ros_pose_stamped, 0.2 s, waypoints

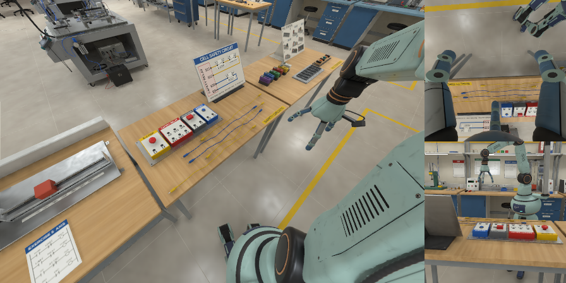R 343 -226 291, 0 0 -100, 0 100 0, 142, tips 0 -82 147, 71 41 147, -71 41 147. Base. Camera 43 200 715, 58 -8 -81, -14 -99 0
pose: {position: {x: 0.3430, y: -0.2256, z: 0.2915}, orientation: {x: 0.000, y: 1.000, z: 0.000, w: 0.001}}
gripper: {position: 0.1421}
thumb: {thumb_x: 0.0000, thumb_y: -0.0818, thumb_z: 0.1467}
index: {index_x: 0.0707, index_y: 0.0408, index_z: 0.1467}
middle: {middle_x: -0.0707, middle_y: 0.0407, middle_z: 0.1468}
base: {forward: 0.0000, left: 0.0000, turn_left: 0.000}

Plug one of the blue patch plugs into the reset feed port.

pose: {position: {x: 0.3441, y: -0.2256, z: 0.2912}, orientation: {x: 0.000, y: 1.000, z: 0.000, w: 0.000}}
base: {forward: 0.0348, left: -0.0152, turn_left: 0.104}
